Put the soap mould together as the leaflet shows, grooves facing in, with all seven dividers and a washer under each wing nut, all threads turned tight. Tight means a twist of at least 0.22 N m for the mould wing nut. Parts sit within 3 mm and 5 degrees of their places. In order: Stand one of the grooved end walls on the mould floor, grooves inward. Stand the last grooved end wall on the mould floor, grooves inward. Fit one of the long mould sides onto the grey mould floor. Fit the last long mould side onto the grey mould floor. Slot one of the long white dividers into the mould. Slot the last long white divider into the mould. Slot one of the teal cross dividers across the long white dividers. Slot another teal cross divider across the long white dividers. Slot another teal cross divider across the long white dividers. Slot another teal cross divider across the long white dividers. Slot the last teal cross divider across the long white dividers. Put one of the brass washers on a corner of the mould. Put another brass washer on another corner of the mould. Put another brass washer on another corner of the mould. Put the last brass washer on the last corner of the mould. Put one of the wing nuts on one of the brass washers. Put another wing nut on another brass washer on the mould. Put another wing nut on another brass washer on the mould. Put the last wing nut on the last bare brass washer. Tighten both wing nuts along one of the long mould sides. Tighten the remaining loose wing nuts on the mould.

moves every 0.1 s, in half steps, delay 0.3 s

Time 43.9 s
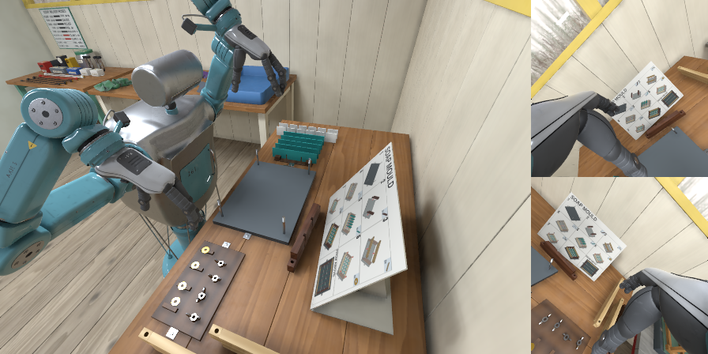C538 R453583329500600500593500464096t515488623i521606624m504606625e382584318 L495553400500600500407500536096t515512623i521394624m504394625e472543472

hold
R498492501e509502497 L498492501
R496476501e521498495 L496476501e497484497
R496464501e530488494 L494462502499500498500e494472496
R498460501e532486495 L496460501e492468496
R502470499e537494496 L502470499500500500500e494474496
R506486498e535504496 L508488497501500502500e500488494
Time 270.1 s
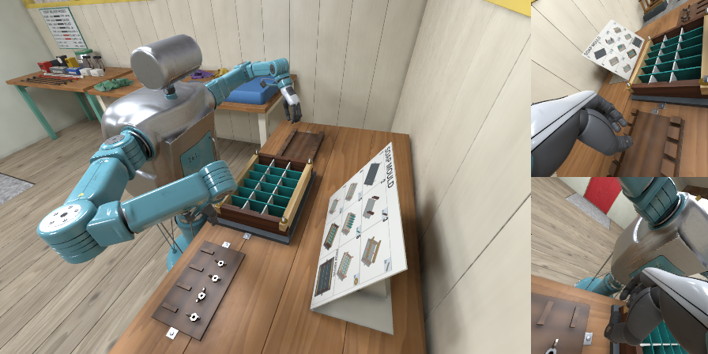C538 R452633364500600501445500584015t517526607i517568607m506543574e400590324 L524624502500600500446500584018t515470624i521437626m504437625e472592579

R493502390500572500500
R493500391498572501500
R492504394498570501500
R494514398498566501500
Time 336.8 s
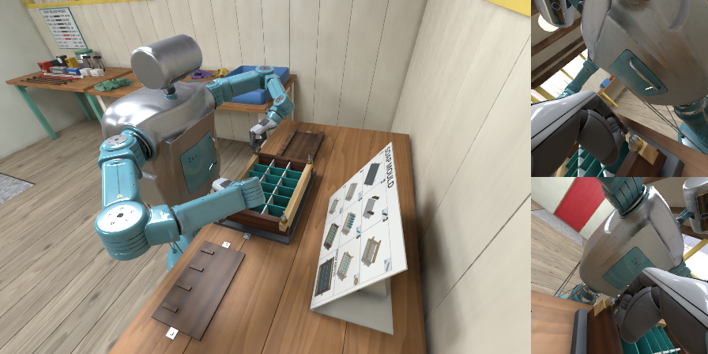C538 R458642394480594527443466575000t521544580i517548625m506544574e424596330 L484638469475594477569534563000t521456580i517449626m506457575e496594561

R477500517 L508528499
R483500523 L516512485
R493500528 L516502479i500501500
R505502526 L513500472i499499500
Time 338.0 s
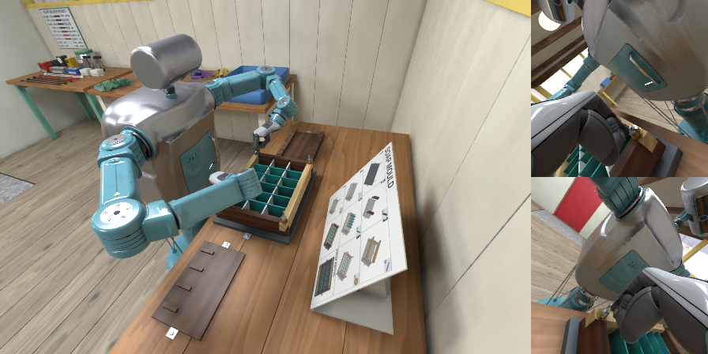C538 R459639396479594527443466574000t521544580i517550625m506544574e427595331 L486642467475594477569534563000t521456580i518454624m506457575e498594558

R476502488 L507472523i499496501
R469498492 L522486554i499496501
R468498499 L522510552
R469500509 L509528524i500498501
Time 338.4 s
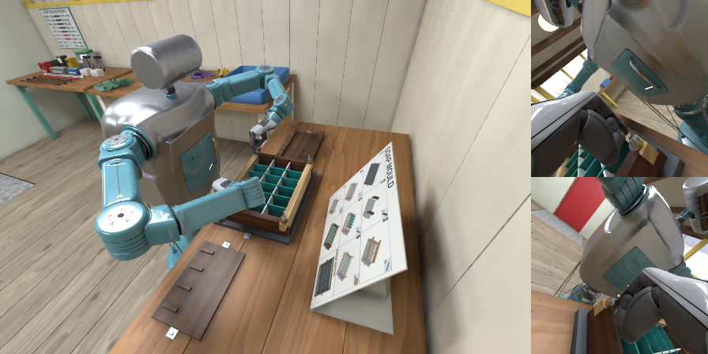C538 R458642394480594527443466575000t521544580i517547624m506544574e424597330 L484638469475594477569534563000t521456580i517452624m506457575e496594561

R477502517 L508530499i500499500
R483500523 L516514485i500501500
R493500528 L516502479i500501500
R505502526i499504501 L513498472i500499501e521494477
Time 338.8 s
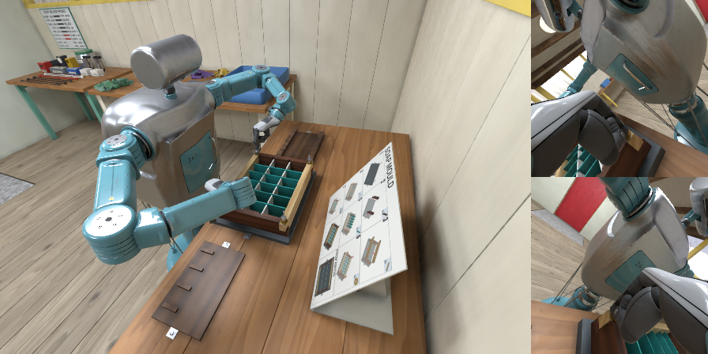C538 R452642395480594527443466575000t521544580i518544623m506544574e421597329 L487642475475594476569535563000t521456580i517451625m506457575e493595564

R511502517i499505502 L504498466i500499500e521492477
L494498468i499496501
L484498474i499498501
Ri499506502 L477500483
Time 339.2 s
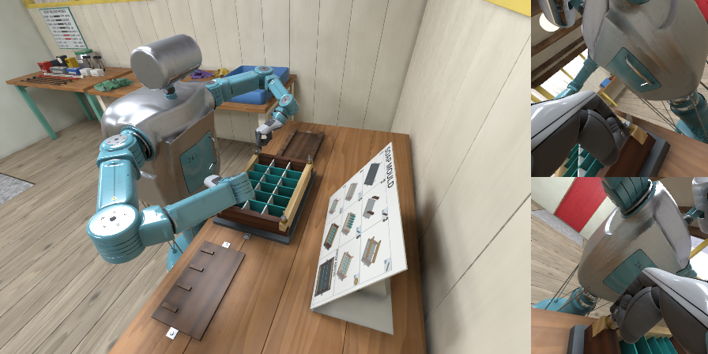C538 R452642400479594527443466575000t521544580i518545623m506544574e423597330 L489642471475594477569534563000t521456580i518456623m506457575e497595560

L474502493i499496502
L474502504i499494502
L479502508i499494502
Li499494502
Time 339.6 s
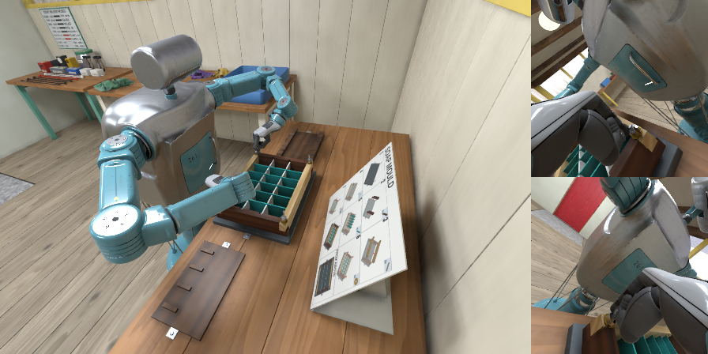C538 R452642400479594527443466575000t521544580i517549625m506544574e423598330 L486642467475594477569534563000t521456580i518455623m506457575e498595558

L495500504
Ri500501500
hold
hold
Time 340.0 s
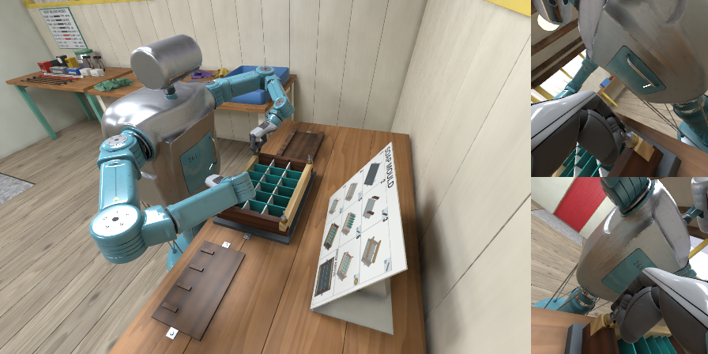C538 R452642400479594527443466575000t521544580i517550625m506544574e423598330 L483643468475594477569534564000t521456580i517449625m506457575e497595560

R500482500i500501500e500484500 L500482500i500501500
R503468497i499500500 L503468503
R528474483i500499500 L516474530i500502499
R551494472 L525496555i500502499
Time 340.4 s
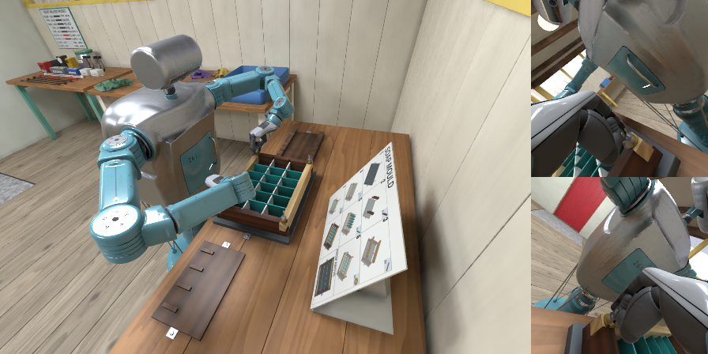C538 R452640400479594527443466574000t521544580i517551625m506544574e423597330 L483640468475594477569534563000t521456580i517449625m506457575e497595560

R545518477i500497499 L521518544
R517532489 L508530516i500501500
R494526489 L509524495
R484510487 L515510484
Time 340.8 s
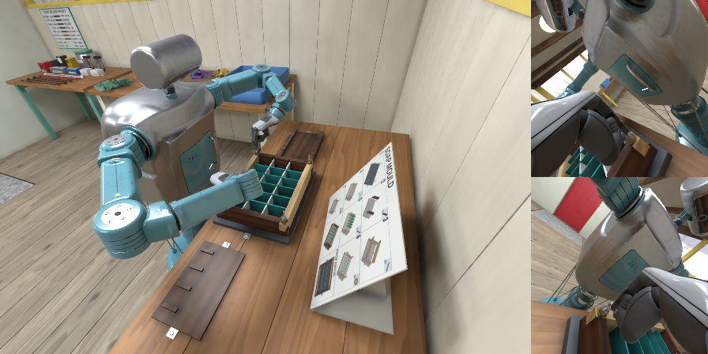C538 R460639396479594527443466574000t521544580i517549625m506544574e427596331 L487639476475594476569535563000t521456580i517452624m506457575e492594565

R479500489e479492489 L515500477
R474498493i500498500 L510498470e521492477
R473498497 L503498469
R475498501 L495498474
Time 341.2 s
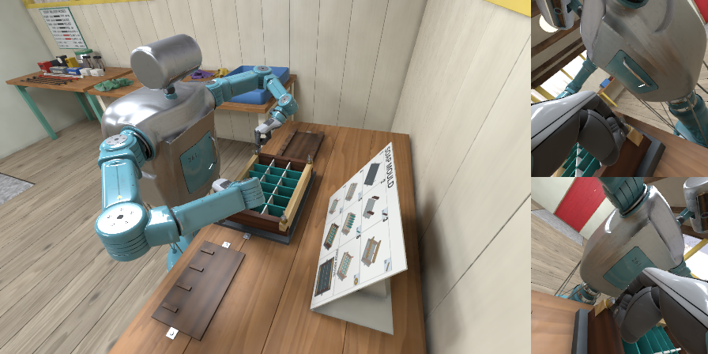C538 R457642394480594527443466575000t521544580i517547624m506544574e425597330 L489643474474594477569535563000t521456580i517453624m506457575e495596562

R479500506i500503501 L491498482i499496501
R482500509i499503501 L488498485i499494502
R483500513 L484498485i498491503
R484500515i499505502 L482498485i498490504
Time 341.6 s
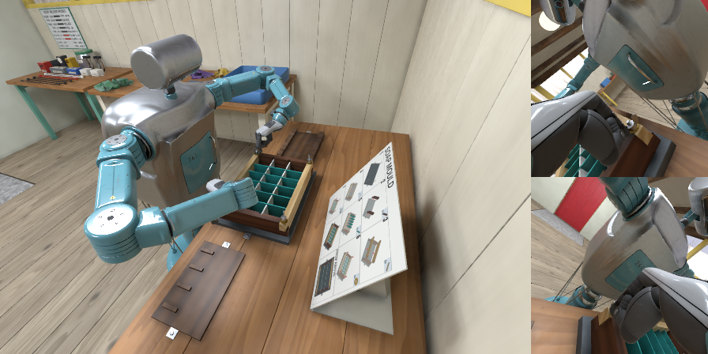C538 R454642394480594527443466575000t521543581i518542623m506544574e421596329 L489642469475594477569534563000t521456580i518458622m506457575e498594559

Ri499507503 Li498488504
Ri498510504
Ri498512504 Li497484506
Ri498513505 Li497482507
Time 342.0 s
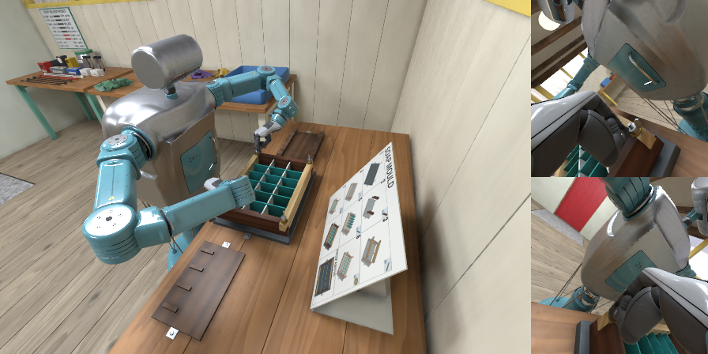C538 R452642396480594527443467575000t521543581i519538621m506544574e421596329 L488642467475594477569534564000t521457580i519463620m506457575e498594558

Ri497514505 Li496480507
R499502496i497518507 L499500503i496478508
R511502483i497519506 L515500516i496477507
R514500482i497520506 L517498517i496478506
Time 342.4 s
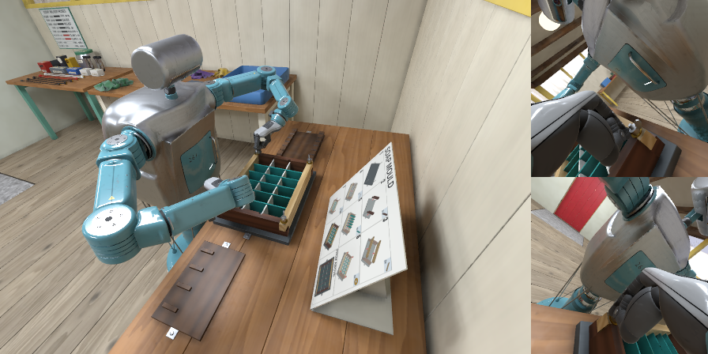C538 R452642396480594527443466575000t521543581i519539621m506544574e421596329 L488642468475594477569534564000t521457580i519461621m506457575e498595558

R505500490 L508498505
R496500500 L500498494i498489502
R488500507i498509502 L493498488i498489502
R485500510 L488498485i498490502
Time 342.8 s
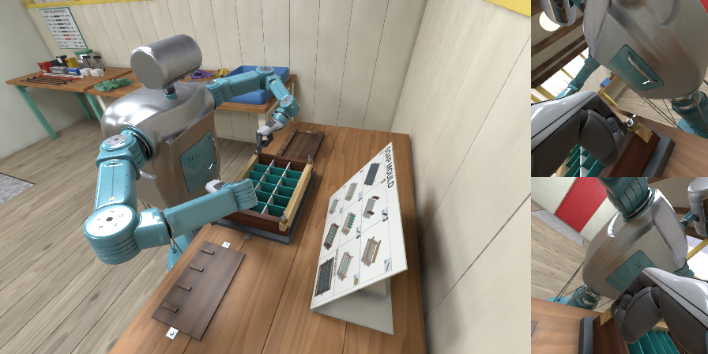C538 R454642393479594527443466575000t521544580i517553626m506544574e421597329 L491642470475594477569534563000t521456580i516445626m506457575e497595559

R483500513i498510502 L484498485i498490502
R482500515i498510502 L482498485i498490502
R482500515i498511503 L481498488i498491502
R484500515 L481498490
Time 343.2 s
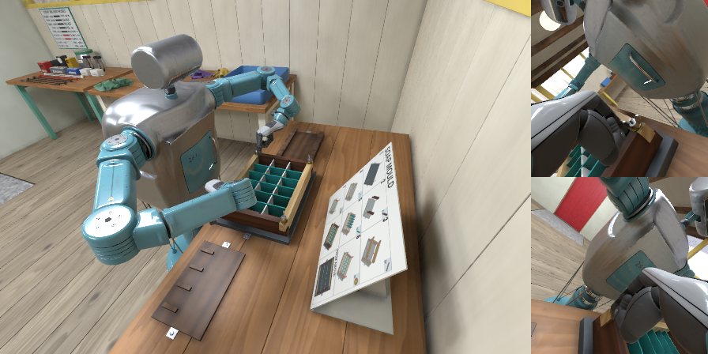C538 R453642394480594527443466575000t521544580i517548624m506544574e420597328 L490642468475594477569534564000t521456580i517450625m506457575e498595558

R485500512 L480500493i498490502
R487500511i497515505
Ri497517505 Li498488503
Ri497518505
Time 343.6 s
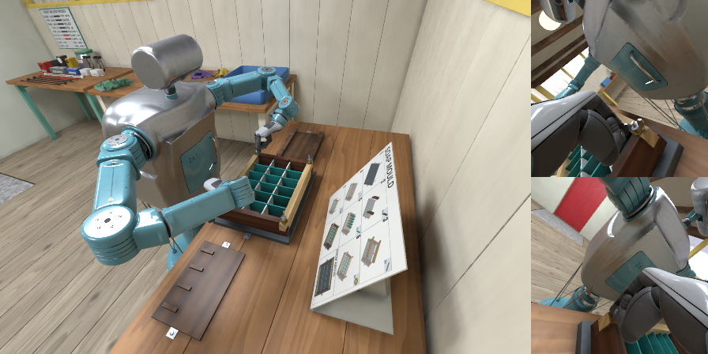C538 R452642395480594527443466575000t521544580i518541622m506544574e420597328 L488642466475594476569534564000t521456580i518455624m506457575e499595558

Ri497519505
Ri497520505
Ri497520505
Ri497521505 Li498486504
Ri496522505
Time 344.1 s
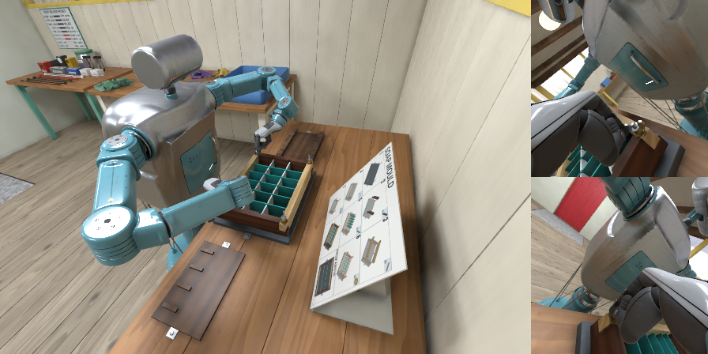C538 R452642395480594527443467575000t521543581i518541622m506544574e420597328 L488642466475594476569534564000t521456580i518455623m506457575e499595557

Ri496523505 L484500497
Ri496524505 L482502496i497484504
Ri496525506 L482502496i497484504
Ri496526506 Li497482504
Ri496527506
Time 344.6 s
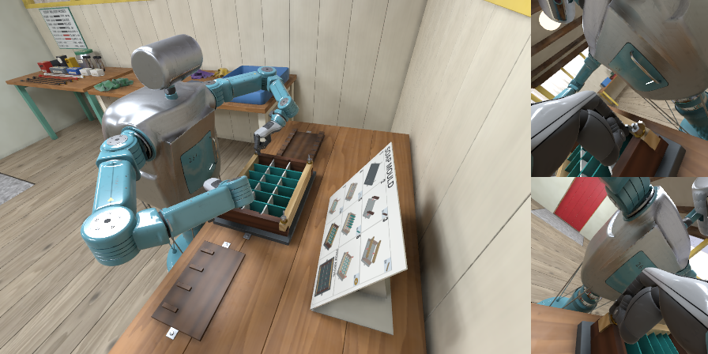C538 R452642395480594527443467575000t521543581i518542622m506544574e420597328 L487642466475594476569534564000t521456580i518456623m506457575e499595557

Ri496528506 Li497481504
Ri496529505 Li498485503
Ri496530505 Li500503499
Ri495530505 Li501509498
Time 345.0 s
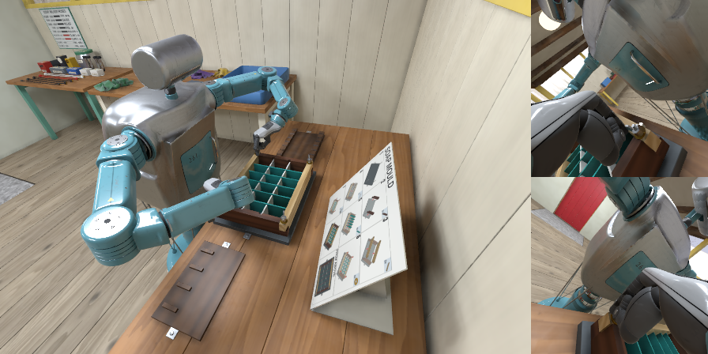C538 R452642395480594527443467575000t521543581i518543623m506544574e420597328 L486642465475594477569534563000t521456580i516444627m506457575e499595557

R495500508i495531505 L501498504i501509498
R508500499i495532505 L509498512
R521496492i495532504e515494505 L516494515i500502499
R520480497502504499500i496529503e510486503 L515482511
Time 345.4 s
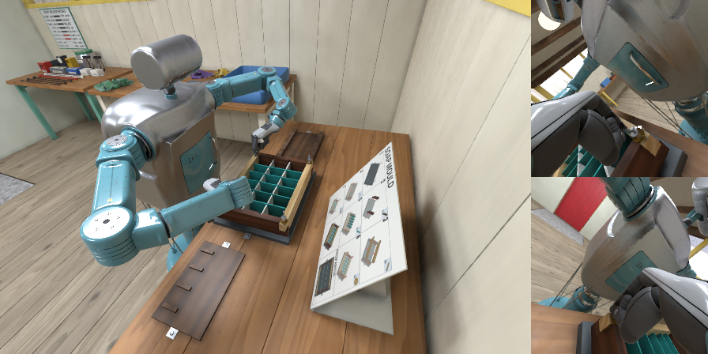C538 R452642395480594527443467575000t521544580i518545624m506544574e420597328 L486642465475594477569534564000t521456580i517450625m506457575e499595557

R522466502500514500500i496525502 L520472503i501506498e503484497
R533466498500538500500i497522501 L543470490500498500500i502510497e514482482
R551476487500562500500i498513500 L568476477500496500500i501504499e525486465
R567490473502578499500i502486498 L589488464500496500500i500499500e534496449
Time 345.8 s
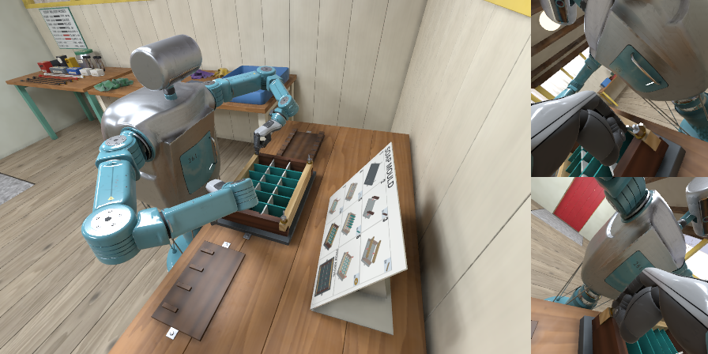C538 R457638393481594528448466578000t521544580i514569629m506544574e421595329 L490638467475594476569534564000t521456580i517452624m506457575e499594558

R575496472502584499500i503481498 L603496461500496500500e537500439
R574500474500588500500i502485498 L607502462500496500500e538504430
R574502476500588500500i501490498 L607502460501494497500i500498501e538514424
R576502474501590497500i501493498 L606502458501494497500e535522416
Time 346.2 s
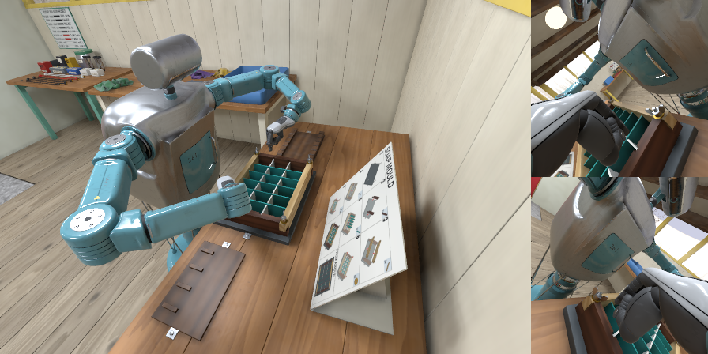C538 R469636389496594534490466593000t521544580i516559627m506544574e411593326 L506636461475594476567535565000t521456580i518454624m506457575e505592548

R574500474499586498500 L603502461499494498500e528528415
R567500479499580498500 L589502469i499499500e520522418
R562500483499572498500 L574502474500496500500e515516422
R553498487501562497500e505460502 L554502480e510510434
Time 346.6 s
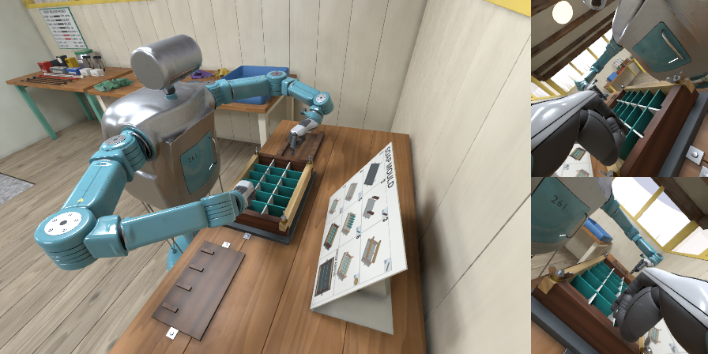C538 R487637383518594528552467579000t521544580i517549625m506544574e402592324 L531636452476594475565535568000t521456580i518453624m506457575e512596531

R543498488501550497500e513452506 L533502485
R533498492499540498500e517462506 L521500492501498497500
R529500493499536498500e517490504 L517500494
R531502492500536500500e517518500 L515512494i500498501
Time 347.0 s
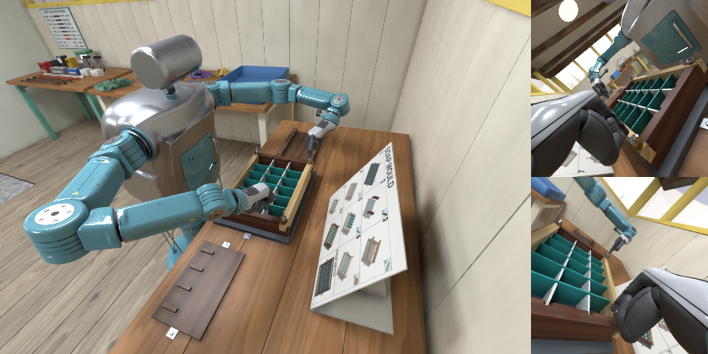C538 R497637380527594520577466554000t521544580i517548625m506544574e403585325 L540637448476594474564535568000t521456580i518454624m506457575e514599517

R533498490500534500500 L507526497
R523510493499526498500 L499532496
R512524498 L491516488
R502528499 L489504487
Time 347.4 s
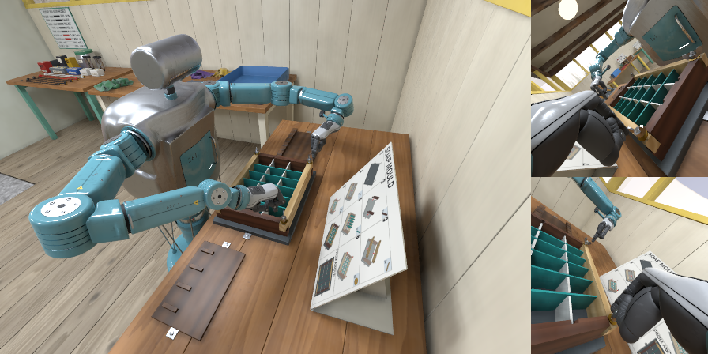C538 R503637378531594512588467534000t521544580i517548625m506544574e407586325 L542639447477594475564534569000t521456580i518453624m506457575e515600513

R499516498
Li499497501
hold
Li499496501
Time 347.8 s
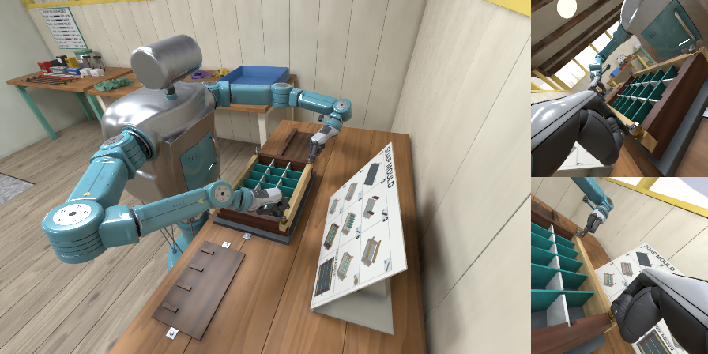C538 R505641377533594510589466529000t521544580i517548625m506544574e408589325 L541641445477594475564534569000t521456580i518455624m506457575e515601514

R503500501 L497500497
R509500507i500498500 L490500495i499496501
R519500512 L482500496i499496501
R524500508i500499500 L479502501
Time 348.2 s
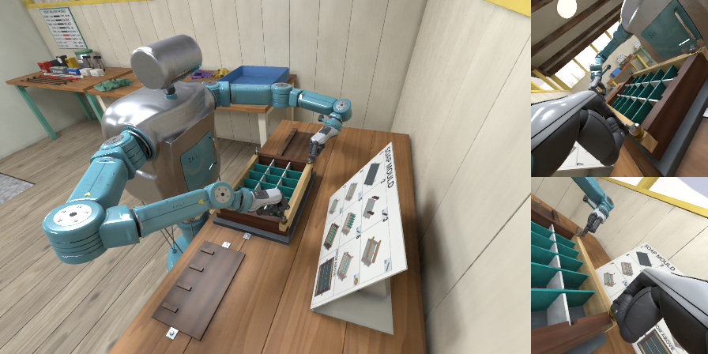C538 R505641377533594510589466529000t521544580i517548625m506544574e409589325 L541641445477594475564534569000t521456580i518454624m506457575e515601514

R527500498 L481498505
R524500489 L489482506i499495502
R517496483i499505502 L499470509
R508482488i499506502 L513474536i499494502
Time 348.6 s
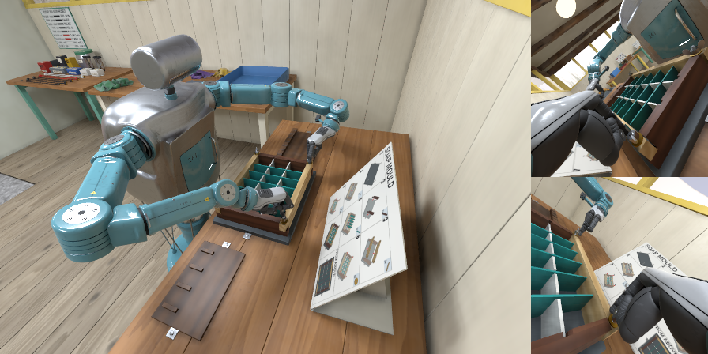C538 R509641379533594510589466529000t521544580i518543623m506544574e413589326 L537641445477594475564534569000t521456580i518455624m506457575e514601518

R496470491i499506502 L519494557i499496501
R474476476i499505501 L514520544i500501500
R455494459 L508532514e498508501
R464518467i500501500 L512522491
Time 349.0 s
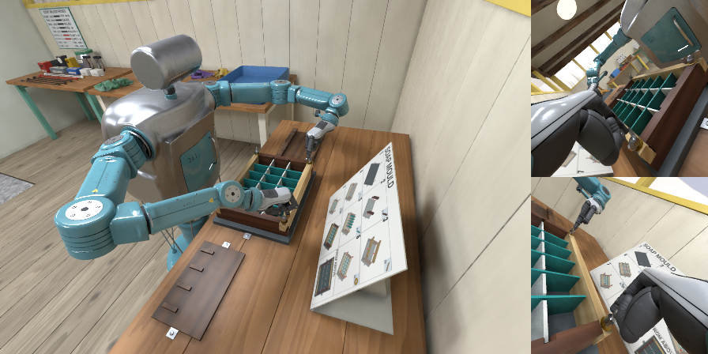C538 R511638377533594510589466529000t521544580i517547624m506544574e413587326 L539637452477594474564534569000t521456580i517449626m506457575e514600522

R486532490 L517506483
R496524512 L517502477i500501500
R495508521i500502501 L512500470
R497500527i500502501 L501498468i500498501
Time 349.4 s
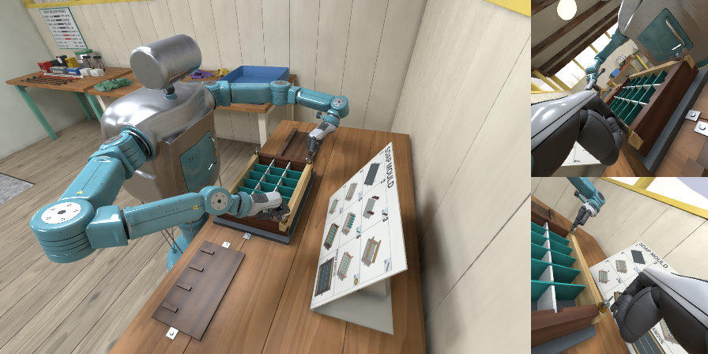C538 R504640371533594510589466529000t521544580i518546624m506544574e405588325 L541641453477594475564535569000t521456580i517453624m506457575e514601519

R505498530e518498502 L491498469
R514498531i499502501e527496505 L483498477
R522498524i499503501e533498507 L477500483i499494502
R526500514e533498509 L474500495i499494502
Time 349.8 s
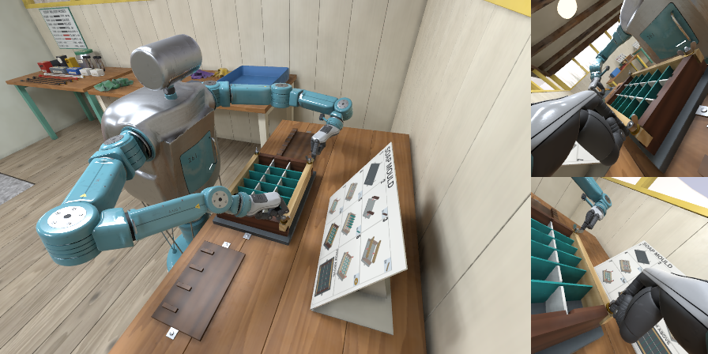C538 R504641376533594510590466529000t521544580i518545624m506544574e407589325 L542641446477594475564534569000t521456580i518457623m506457575e515601514

R529500504 L475498503
R524500491i499506502 L487482505i498494502
R519498482i499506502 L499472509
R510482488i499506502 L513476534i499497501
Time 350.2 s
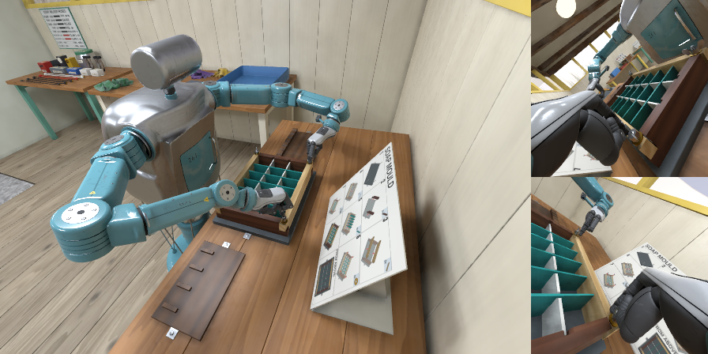C538 R509641379533594510589466529000t521544580i518545623m506544574e413589326 L538641445477594475564534569000t521456580i518453624m506457575e514601518

R499470492 L519496557i500502499
R474476476500502500500 L515520546i501504499e498502522
R453496460 L508532516
R462520467i500497499 L510522492
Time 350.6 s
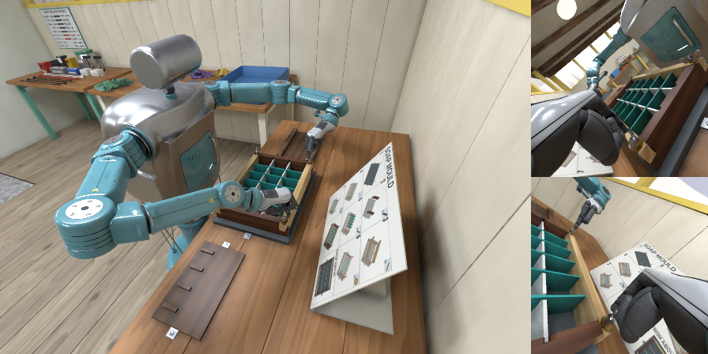C538 R511638377533594510589466529000t521544580i517551625m506544574e413586327 L539637452477594474564534569000t521456580i517449626m506457575e514600522

R486530490 L515508484
R496524512 L517500477
R495510521 L512498470
R499500526i500498500 L500498466
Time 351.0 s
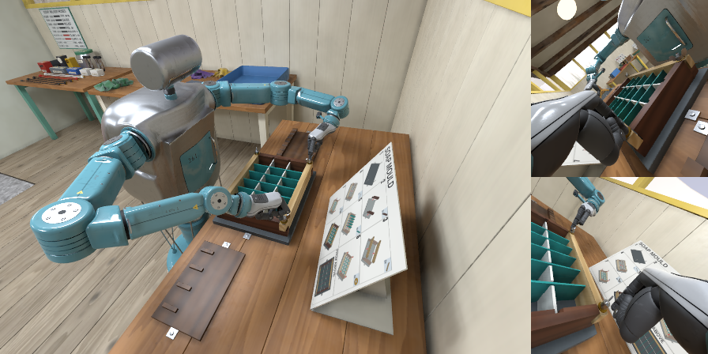C538 R504640371533594510590466528000t521544580i517549625m506544574e405588325 L541641453477594475564535569000t521456580i518453624m506457575e514601520

R506498532 L491498469i499497501
R515498533 L482500475
R521500526 L477500483i498494502
R526500514e531492508 L474502495i498494502
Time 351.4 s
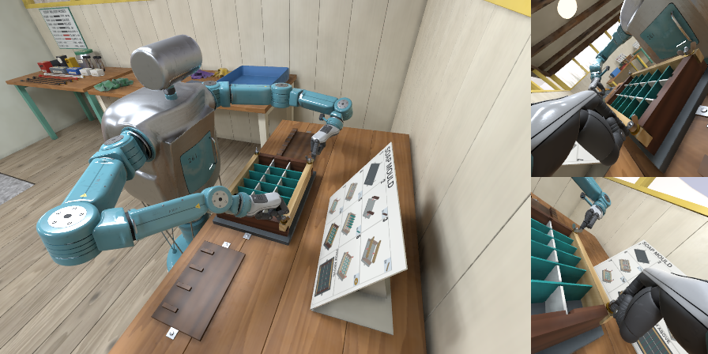C538 R504641375533594510590466528000t521544580i518545624m506544574e407590325 L542641447477594475564534569000t521456580i518457623m506457575e515601514

R527500503i500503501 L476498505i498494502
R524500491 L487482505
R519498482 L499470509i499497501
R510482488i499506502 L513476534
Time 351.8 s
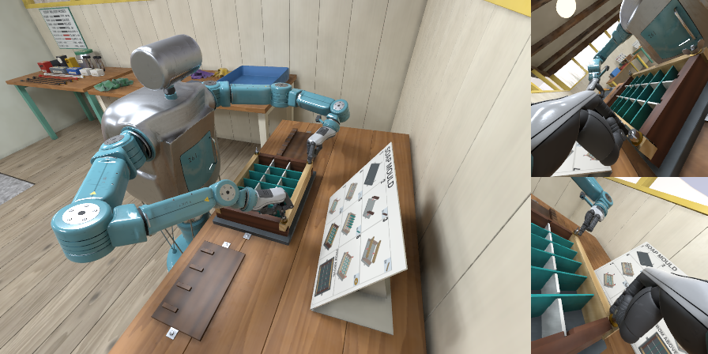C538 R509641379533594510590466528000t521543580i518544623m506544574e413589326 L537641445477594475564534569000t521456580i517451625m506457575e514601518

R496470491i498507502 L519496557i500502499
R474476476i499505501 L515520546i500503499
R455494459i499505501 L508532516e501508502
R464518467i499503501 L510522492i500502500
